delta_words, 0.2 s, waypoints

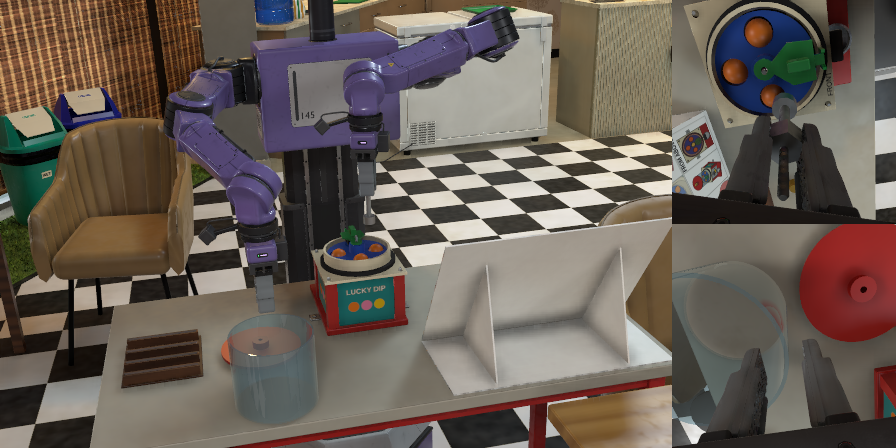R -158 611 1224, 0 100 0, -19 0 98, 30. L 39 497 1486, 0 100 1, 18 -1 98, 22. Base. Camera 770, -2 36 93, 100 5 0

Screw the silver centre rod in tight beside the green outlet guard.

R right 0 L left 29 down 4 near 20 tipnear 1 ccw 1 close 22 B500500500
